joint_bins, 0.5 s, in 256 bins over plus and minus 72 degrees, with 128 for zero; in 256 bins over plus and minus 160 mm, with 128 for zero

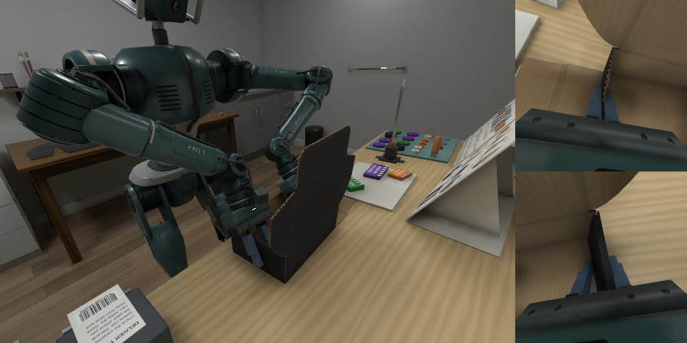R joints 92 21 -126 107 47 -64 101, 482 -97 830, 51 -8 -86, 3 -99 11, 32. L joints 86 31 -123 114 26 -68 111, 483 126 832, 65 2 -76, 3 -100 -1, 2. Torso joints 403. Base. Camera 773 -396 1224, -64 65 -41, 73 68 -5

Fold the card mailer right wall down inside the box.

127 137 130 132 123 136 130 33 128 128 128 128 128 128 128 0 128 128 128 128
